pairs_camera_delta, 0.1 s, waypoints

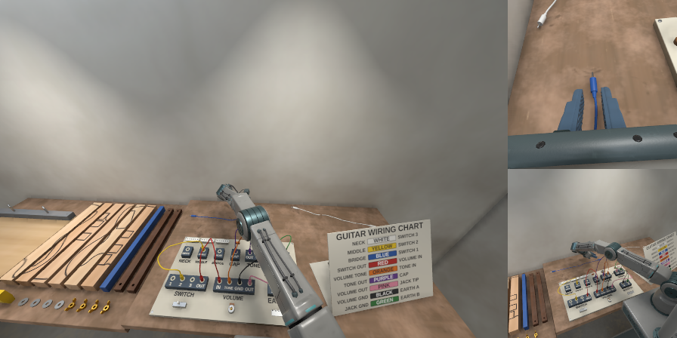R 20 246 943, 77 57 30, -6 53 -85, 21. Base. Camera 769, 0 -85 -53

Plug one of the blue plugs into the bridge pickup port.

position x=+24 y=+18 z=+9 rotation rx=+0.1 ry=+0.0 rz=+0.0 | base forward=+0 left=+0 turn_left=+0.0
